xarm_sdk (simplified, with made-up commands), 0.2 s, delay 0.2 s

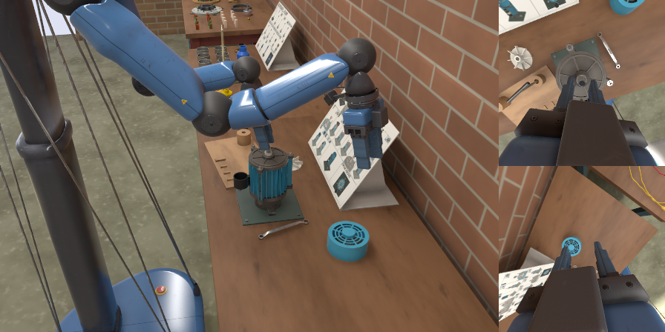R 652 -334 366, 17 -19 -97, -74 -67 0, 46. L 482 6 227, 22 -12 -97, -49 -87 0, 29. Base. Camera 284 -1138 906, 11 83 -55, 99 -14 -2
right.set_servo_cartesian([652.2, -333.6, 365.9, 179.7, -15.0, -47.8])
right.set_gripper_position(420)
left.set_servo_cartesian([482.1, 6.3, 226.9, -179.9, -14.6, -29.7])
left.set_gripper_position(266)
base.move(0.0, 0.0, 0.0)

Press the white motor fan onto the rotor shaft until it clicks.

right.set_servo_cartesian([652.2, -333.6, 365.8, 179.7, -15.0, -47.8])
left.set_servo_cartesian([496.3, 44.6, 237.2, -179.9, -15.7, -29.1])
left.set_gripper_position(302)
base.move(-0.1, 0.0, 0.0)
